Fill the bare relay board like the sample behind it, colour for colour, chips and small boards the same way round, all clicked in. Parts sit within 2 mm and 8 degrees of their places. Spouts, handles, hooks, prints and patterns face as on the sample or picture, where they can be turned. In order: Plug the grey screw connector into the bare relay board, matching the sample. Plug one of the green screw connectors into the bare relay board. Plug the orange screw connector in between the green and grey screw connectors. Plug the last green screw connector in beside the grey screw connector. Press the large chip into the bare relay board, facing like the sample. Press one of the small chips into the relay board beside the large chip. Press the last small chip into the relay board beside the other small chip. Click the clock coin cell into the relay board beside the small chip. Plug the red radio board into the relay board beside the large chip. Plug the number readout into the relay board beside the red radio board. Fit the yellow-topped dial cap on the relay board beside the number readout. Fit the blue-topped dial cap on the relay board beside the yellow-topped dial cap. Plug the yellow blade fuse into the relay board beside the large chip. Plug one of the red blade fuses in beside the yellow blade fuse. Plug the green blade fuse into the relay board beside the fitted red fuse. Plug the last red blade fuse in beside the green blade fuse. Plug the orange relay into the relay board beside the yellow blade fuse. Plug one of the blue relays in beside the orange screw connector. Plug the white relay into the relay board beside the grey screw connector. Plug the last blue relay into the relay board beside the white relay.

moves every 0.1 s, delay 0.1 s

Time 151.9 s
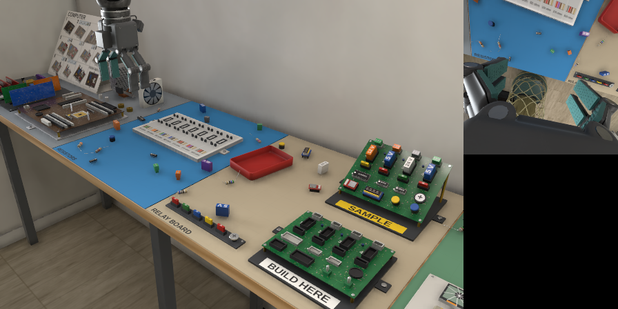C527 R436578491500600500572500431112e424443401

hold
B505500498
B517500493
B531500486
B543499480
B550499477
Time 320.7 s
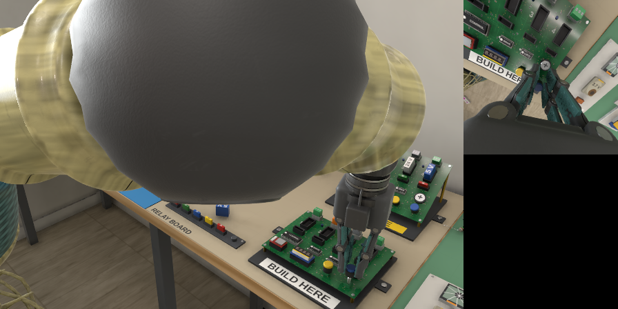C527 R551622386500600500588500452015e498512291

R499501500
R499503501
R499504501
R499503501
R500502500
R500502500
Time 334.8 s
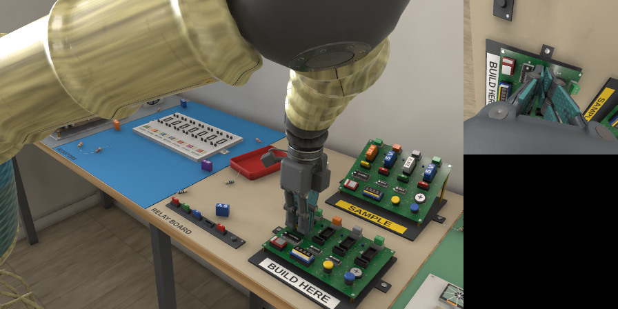C527 R533627419500600500569500573004e512506319

R499498501e500500499
hold
hold
R499498501500500500512
hold
hold
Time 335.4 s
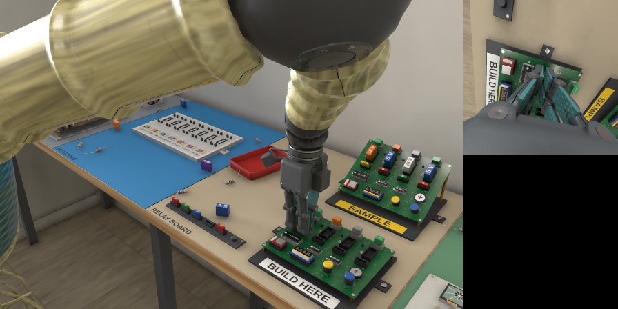C527 R533627419500600500569500573019e512506319

hold
hold
R500499500
R499494500
R498489500
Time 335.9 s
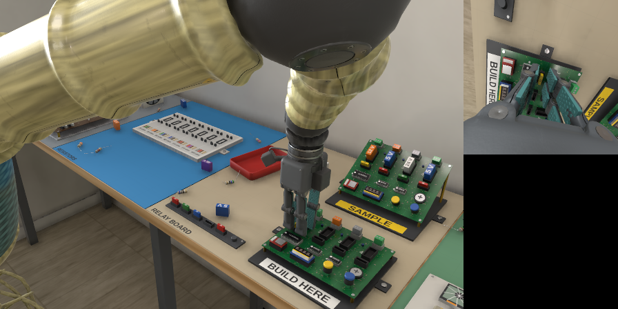C527 R533626419500600500569500573018e512505319

R494485501
R488483503
R479484505e495493497
R468487507e496493500
R459493509e498490507
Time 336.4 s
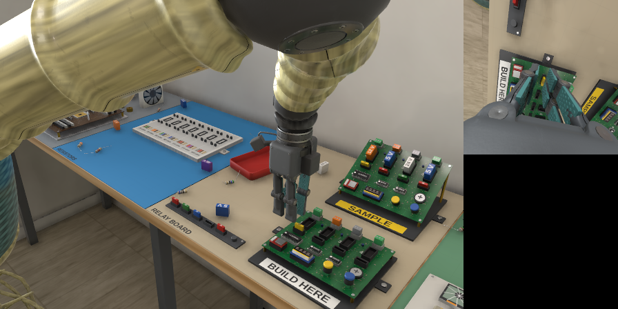C527 R524618421500600500569500573018e509502317

R452501511e501488515
R450507512e504489521
R451511511500500501500e505491525
R457513510e506493526
R466513508e507497524
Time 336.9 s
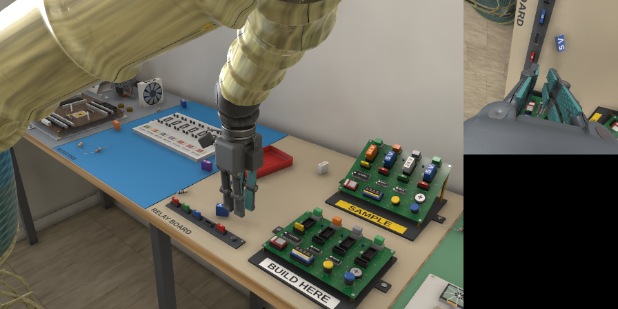C527 R499621427500600500569500572018e511495329

R476512506
R485510503
R493507501
hold
R499501501
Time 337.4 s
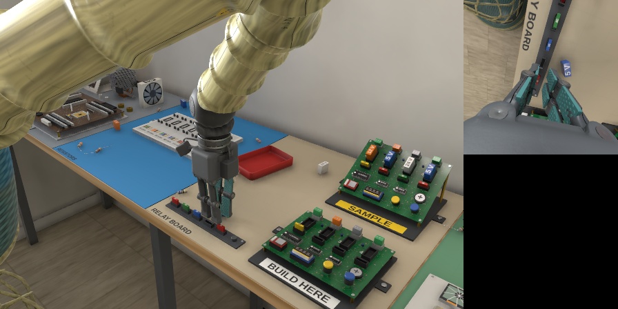C527 R491626428500600500569500572018e513495335

hold
R500500500
hold
hold
hold
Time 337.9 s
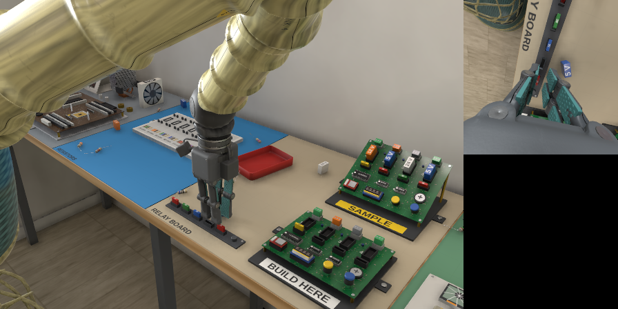C527 R491626428500600500569500572018e513495335

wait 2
R500501499
R501502498
R503505496
R505508494500501500500
R505510494
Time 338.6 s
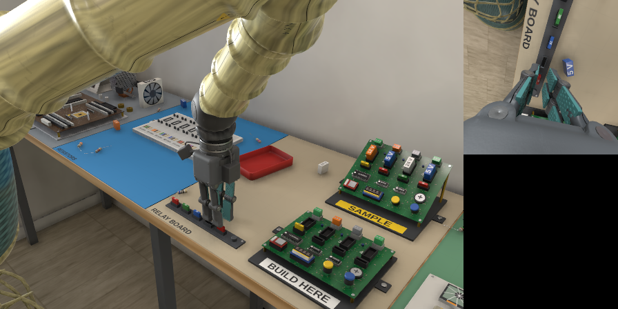C527 R493628426500600500569500572018e513497334

R503509495
R501506498
R500503500
hold
hold
